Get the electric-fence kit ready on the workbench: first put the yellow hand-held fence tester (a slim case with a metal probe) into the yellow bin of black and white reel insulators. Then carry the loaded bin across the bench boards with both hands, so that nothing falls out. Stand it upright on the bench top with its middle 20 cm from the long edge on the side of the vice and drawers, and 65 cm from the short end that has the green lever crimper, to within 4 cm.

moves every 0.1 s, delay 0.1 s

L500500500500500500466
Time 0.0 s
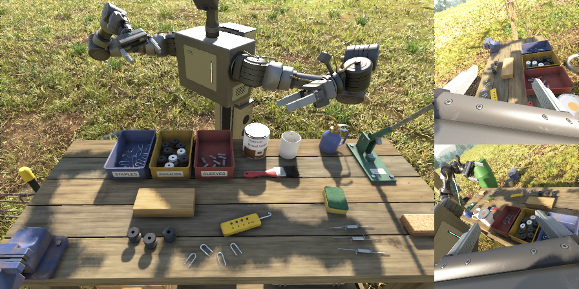C540 R434583483561537430422515440110e354599559 L548590400408536485502543590110e631606458

L499504498501499499500
L496510494502498498500
L493521489504497496500
L490531483506495494500
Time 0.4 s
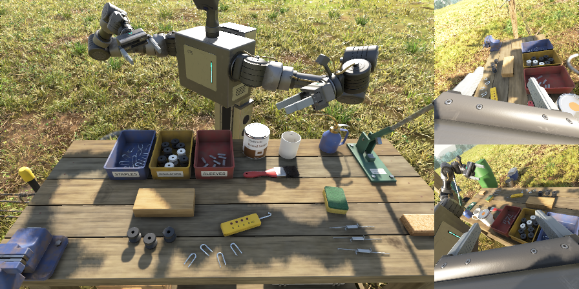C540 R434583483561537430422515440110e354599559 L547594398409539484501540591076e631606457

L487539478508493493500
L485543476509492492500
L485546475509492491500e494495480
L485546475509492490500e491496475
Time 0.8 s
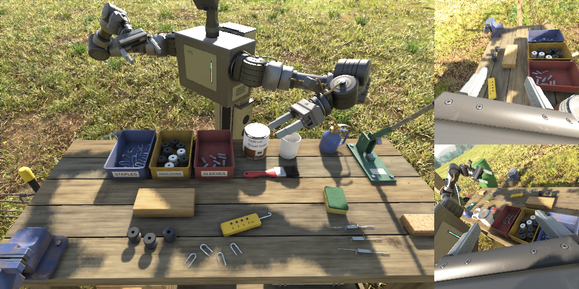C540 R434583483561537430422515440110e354599559 L541613387417552480495528596076e629604451

L486547475510491490500
L486547475510491490500
L486546476510491490500
L485546476510491490500
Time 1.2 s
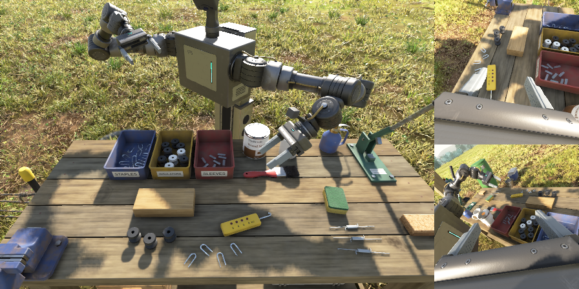C540 R434583483561537430421515440110e354599559 L535629379426564480488517598076e624601440

L485545475509491491500
L485545475509491491500
L486543477508492491500
L487541478507493492500
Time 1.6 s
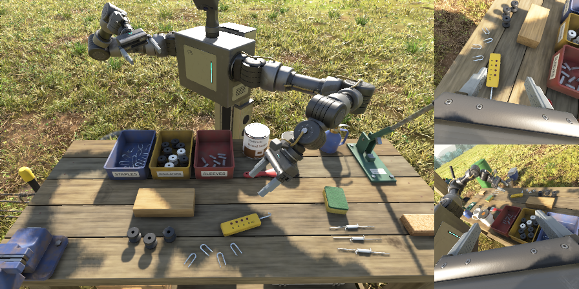C540 R434583483561537430421515440110e354599559 L529649368438576481477506597076e616599427

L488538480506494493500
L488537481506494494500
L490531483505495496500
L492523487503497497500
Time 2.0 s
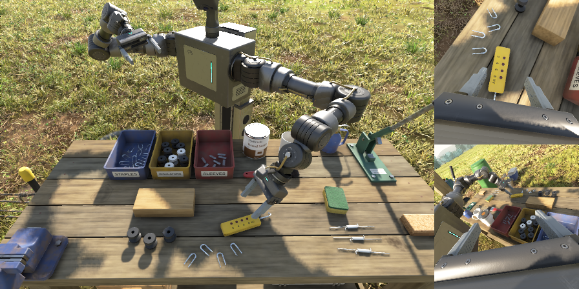C540 R434583483561537430421515440110e354599559 L524662361445582483471500596076e606599416

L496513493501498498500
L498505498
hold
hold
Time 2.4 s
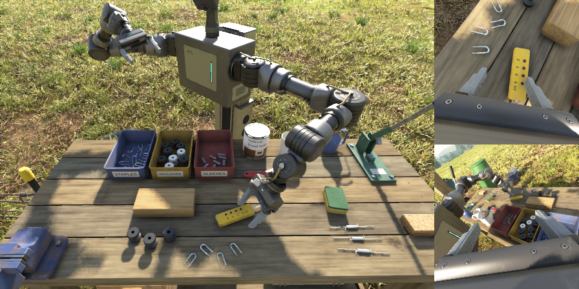C540 R434583483561537430422515440110e354599559 L523666359447583483469500595076e604600414

hold
L495499505500499500500
L490499512500498500500
L482500522500496500500
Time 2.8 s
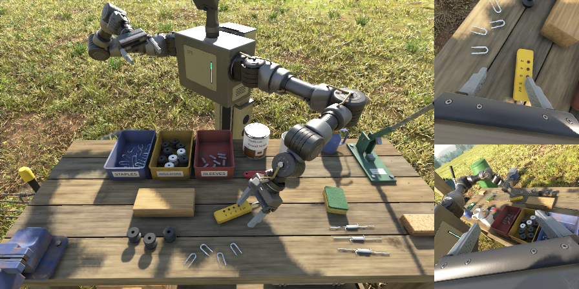C540 R434583482561537430422515440110e354599559 L521665361447583482468500595076e604600414

L478503527500494500500
L482513521
L489523510500498500500
L495526503
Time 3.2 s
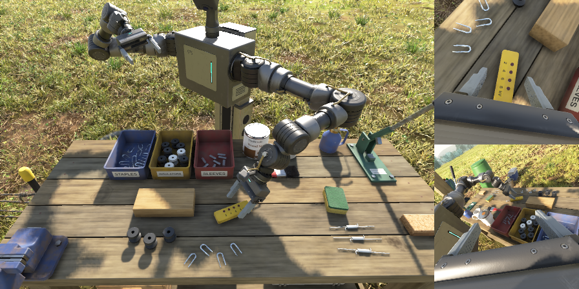C540 R434583483561537430422515440110e354599559 L515670369448583479463500593076e603601413

L496521500
L498512499
hold
hold
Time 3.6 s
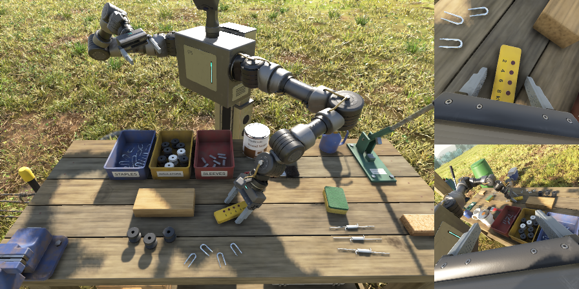C540 R434583483561537430422515440110e354599559 L514676369448583479463500593076e602602412

L501500500500500500460
L501500500500500500460
L500500500500500500460
L500500500500500500460
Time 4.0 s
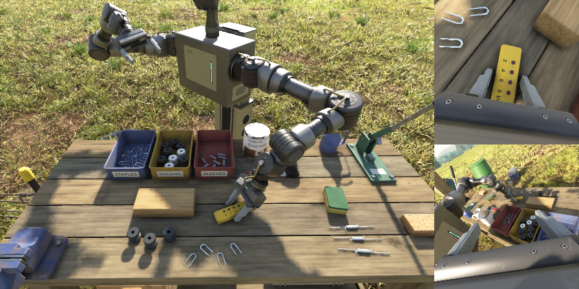C540 R434583483561537430422515440110e354599559 L514676369448583479463500593042e602602412

L500500500500500500460
L500500500500500500490
L500500501500500500490
L500500500500500500490
L500500500
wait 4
R500498500 L500498500
R500494500e500494500 L500494500e500494500
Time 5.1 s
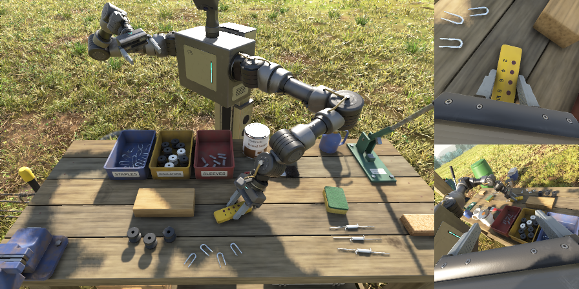C540 R434583483561537430422515440110e354599559 L514676369448583479463500593041e602602412

R500488500e500488500 L500487500e500487500
R500481501e500481500 L500480500e500481500
R500475501e500476500 L500475501e501479501
R500473501e500474499 L500473501e501478501
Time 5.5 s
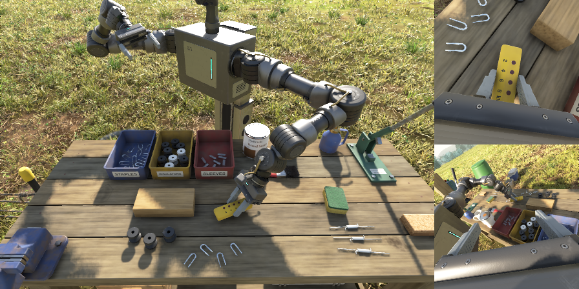C540 R434575483561537430422515440110e355592559 L514667369448583479463500593041e602595412

R500475501e500476499 L500474500e501478500
R500478500e500478500 L500477500e500478500
R500480500e500480501 L500480500e500479500
R500480500e500479500 L500479500e500479500
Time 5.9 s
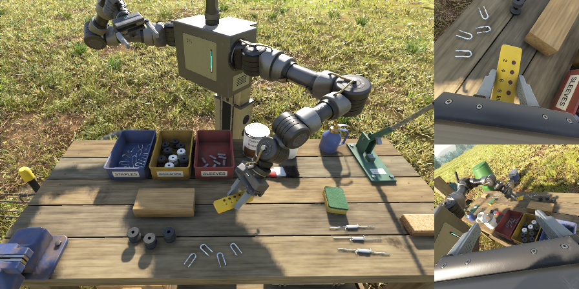C540 R434566483561537430422515440110e355582559 L514658369448583479463500593041e602586412

R500480501e500480500 L500479500e500479500
R500479501e500479500 L500478500e500479500
R500480500e500480500 L500480501e500479500
R500478500e500478500 L500478500e500478500
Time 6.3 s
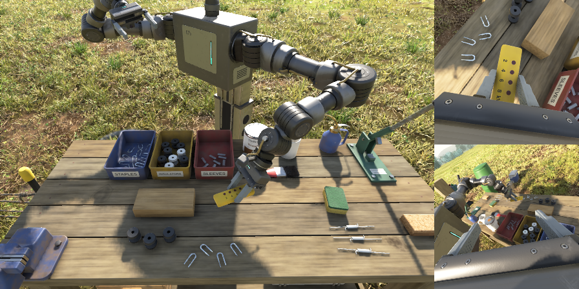C540 R434557483561537430422515440110e355574559 L514650369448583479463500593041e602578412

R500478500e500478500 L500478500e500478500
R500478501e500478500 L500478500e500479500
R500480501e500480500 L500479501e500479500
R500479500e500479500 L500478501e500479500
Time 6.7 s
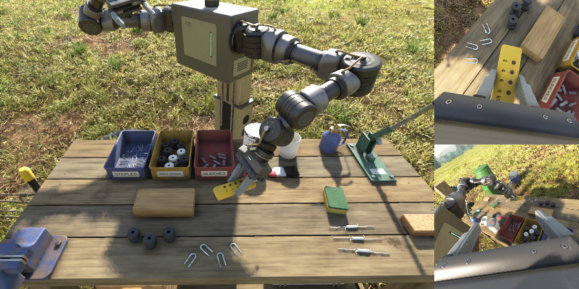C540 R434550483561537430422515440110e355565559 L514642369448583479463500593041e602569412

R500480500e500480500 L500480500e500479500
R500484500e500484501 L500485500e499480499
R500492501 L500492500e499486499
hold
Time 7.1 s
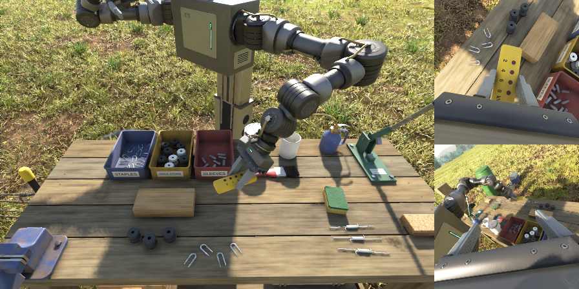C540 R434543483561537430422515440110e354559559 L514636369448583479463500593041e602562412

hold
hold
hold
hold
R500499500 L493499502500498500500
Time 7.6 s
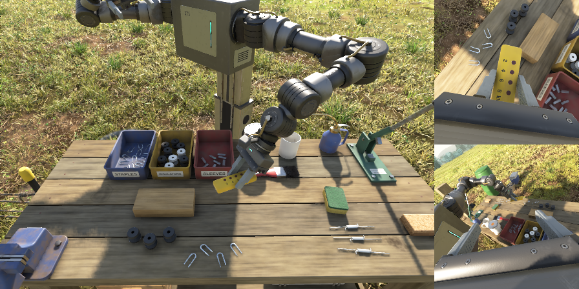C540 R434544483561537430422515440110e354559559 L514636369448583479463500593041e602562412

L484501504500496500500
L471503507500494500500
L462505510500491500500
L455505513500489500500e464504474
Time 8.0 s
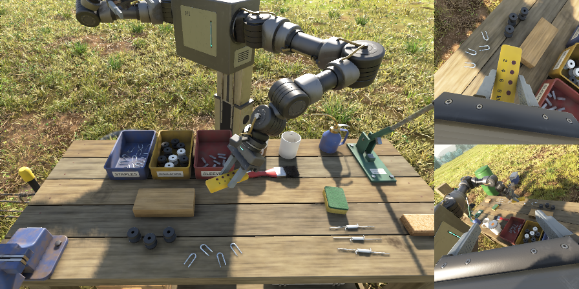C540 R434544483561537430422515440110e354559559 L504637371450583475455500589041e595564407

L452506517500488500500
L452505520499487500500
L455506525500486500500
L457505529500485500500
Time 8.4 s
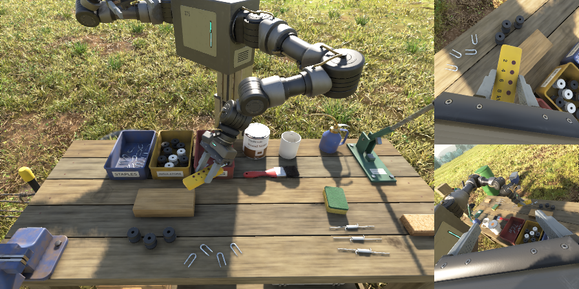C540 R434544483561537430422515440110e354559559 L483640381456583465438500578041e576566396

L459505533500485500500
L462505536500484500500
L465505539500484500500e402491488
L468504542500484500500e388475498
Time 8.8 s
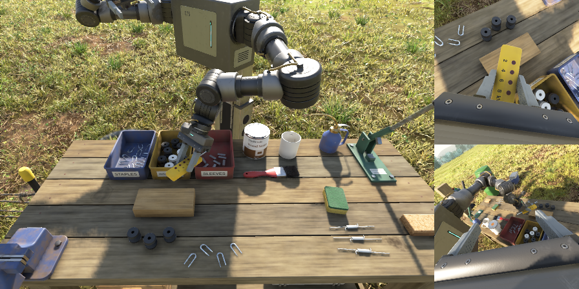C540 R434544482561537430422515440110e354559559 L468643396464583457423499563041e544567389

L471504543500485500500e381465511
L476505543500486499500e381462528
L480506542500487499500e390464542
L484507541500488499500e402472552
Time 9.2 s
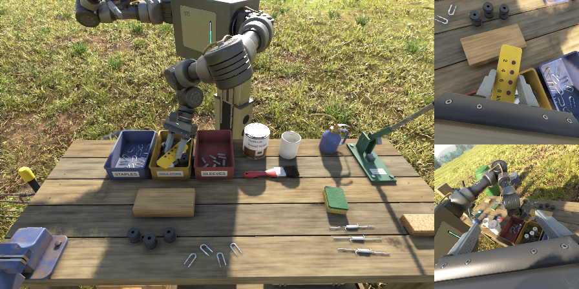C540 R433544483561537430422515440110e354559559 L459645411471583452414499550041e498553399

L486508540500489499500e416480558
L488510540500491499500e429486559
L490509539500493500500e440489561
L493508532500494500500e456492551
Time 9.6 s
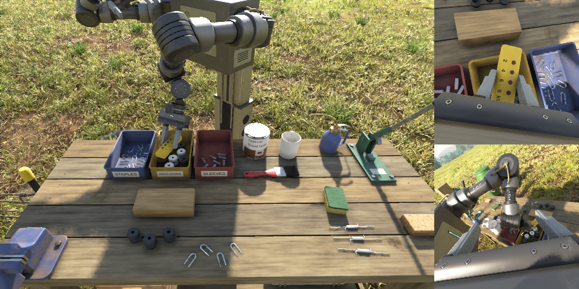C540 R434544483561537430422515440110e354559559 L454649429478583448408500538041e469547422

L496506523500496500500e473496534
L498503512
L500501504
hold
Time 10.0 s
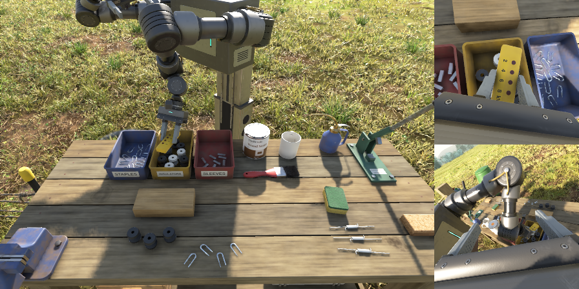C540 R434544483561537430422515440110e354559559 L453650433480583448407500536041e461546432

hold
hold
L500505499
L500513497
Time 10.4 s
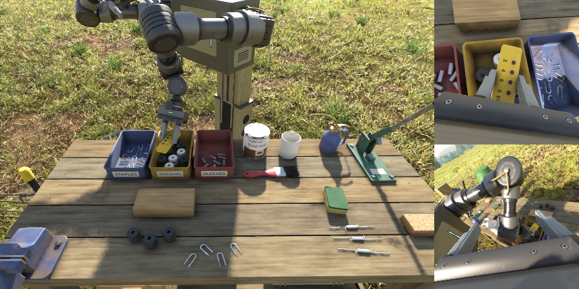C540 R434544483561537430422515440110e354559559 L453651433480583448407500536041e462547432

L501522494500499500500
L501526492
L501525493
R499501500500500500460 L500521495
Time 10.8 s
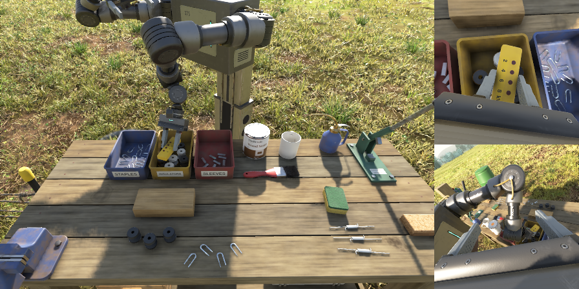C540 R434544482561537430422515440110e354559559 L454660430481583447406500535041e462556429

R495505497500501500460 L500516498
R489512493500502501460 L500512500500500500521
R480522486501504501460 L501507501
R472531481502505502460 L500501500
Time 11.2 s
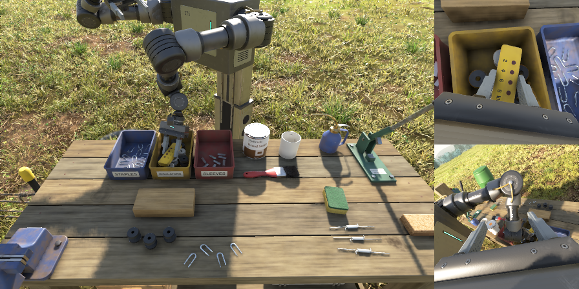C540 R429548480559538428420514442068e354563560 L454666430481583447406500535049e463561428

R468537477502506502460 L500491500
R467541476502507503460 L500481499500500500462
R470545477502508503500 L501470498500502500500e503470498
R473547478502509503500 L502466497500506501500e506465496
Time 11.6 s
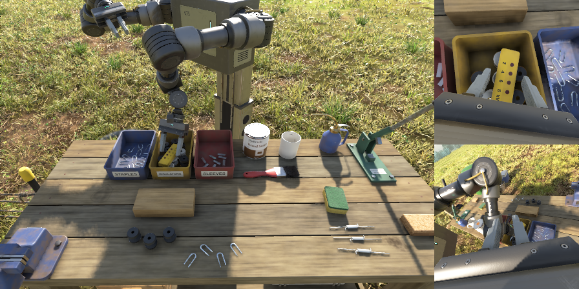C540 R416564471551542425415513450013e355573563 L453659429480583448407500536054e463555428

R477550478502510503500 L504475493500511501500e514475486
R481552480502510504500 L506489489499516501500
R487554481503511504500 L507498486499519501500
R494555483503511504500 L508501485499520502500e543511456
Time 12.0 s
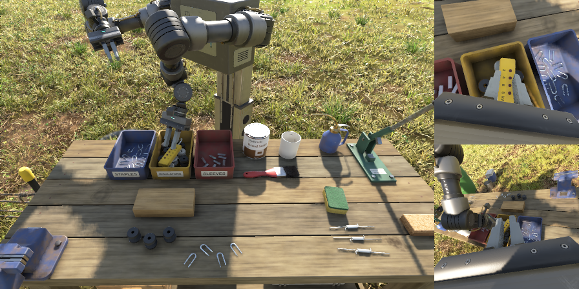C540 R408585463538546420408511462013e357585563 L455652426469582452416499554024e471549420

R501556487503511504500 L508502487499521502500e565521444
R507555491503511504500 L508502488500520502500e588531437
R512551494503510504500 L508501488499519502500e604538444
R515547496502509503500 L508500488499518502500e611540458
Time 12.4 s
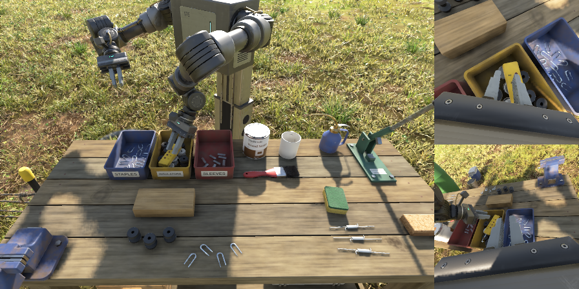C540 R411609458522552418403507478013e362599561 L458653420454581463436498577024e501559397

R517545498502508503500 L508499489499518501500e607537473
R519545500502508503500 L508499489499518501500e598531487
R520543501502508502500 L507499489499519502500e587523497
R523543502502507502500 L507500489499520503500e575515503
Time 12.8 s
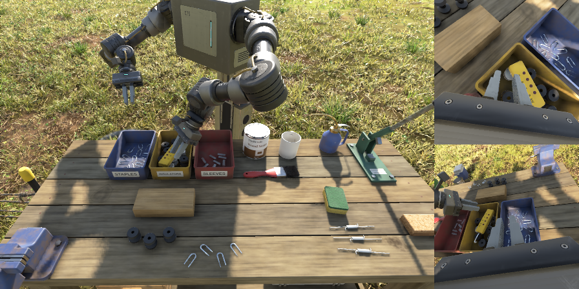C540 R417625458513554417401504487013e371613559 L461653416447580473453499588024e539571390

R526540503501506502500 L507499489499521503500
R528539504501506502500 L507499489499522503500
R530538506501506502500 L507500489500521503500
R531534506501505502500 L508500490500520502500
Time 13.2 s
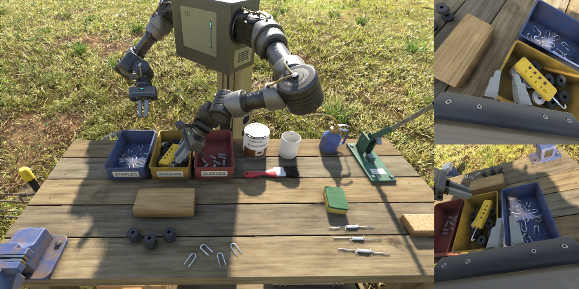C540 R428641459505556417400502495013e387631562 L464653411438578488480499598024e559573392

R528530507501504501500 L508500491499517501500
R522522506501503501500 L506500494499513501500
R513514504500502501500 L503500496500508501500
R505507502
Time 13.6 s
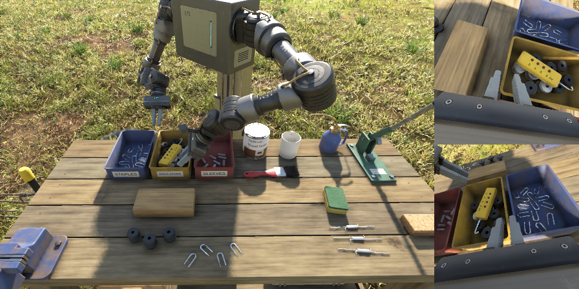C540 R438651461500558418400500500013e407646571 L467653408436577499499500600024e566571393

hold
R499499500
hold
R500500500 L500501501500501500500
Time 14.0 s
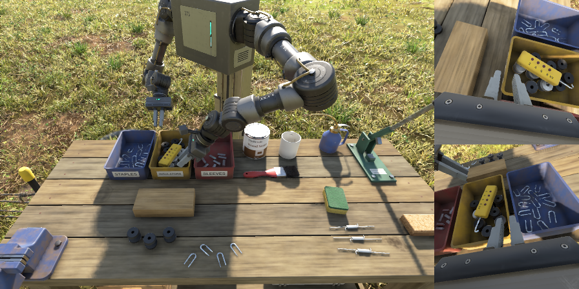C540 R438651461500557418400500500013e409647573 L467653408436577500499500600024e566571393

R500505498 L498507501
R500512496 L495514501
R500518495 L494520501
R500520495 L495521500
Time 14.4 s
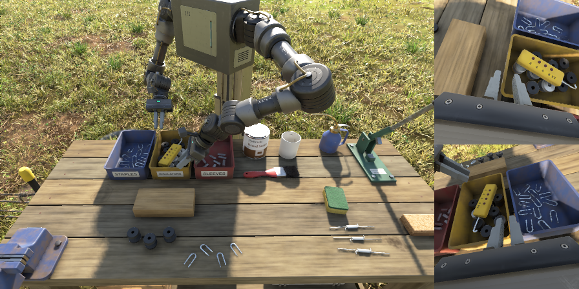C540 R438657459500557418400500500013e412648574 L465659408436577500500500600024e563574393

R500519497 L496520501
R500515498 L498517501
R500510499 L499511500
R500504499500501500500
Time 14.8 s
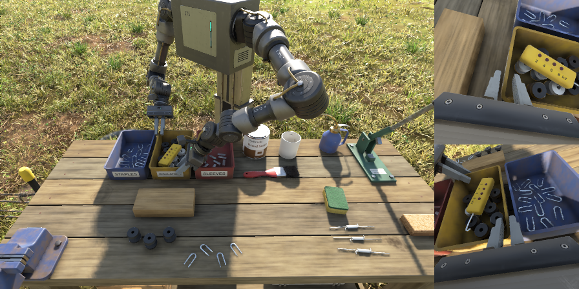C540 R438662459500557418400500500013e414649576 L464665408436577500500500600024e561578393

hold
R500499500500500500487 L500500500500500500476
hold
hold
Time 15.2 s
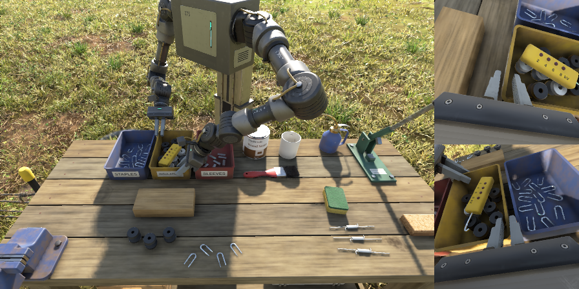C540 R438662458500557418400500500003e415649575 L464665408436577500500500600009e561579393

hold
hold
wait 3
R500500500e495497499
Re479491494
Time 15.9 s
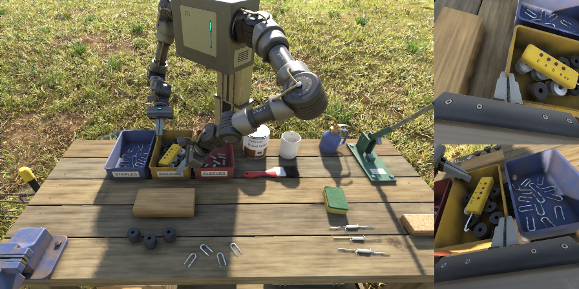C540 R438662458500557418400500500003e414649575 L464665408436577500500500600003e561579393

Re465484489
R500500500e460481485
Re462478483
Re464477481
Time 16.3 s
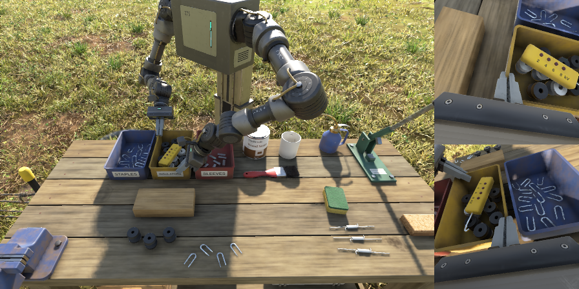C540 R438662458500557418400500501003e400642570 L464665408436577500500500600003e561579393

Re466475479
Re469474478
Re472473476
Re475473475
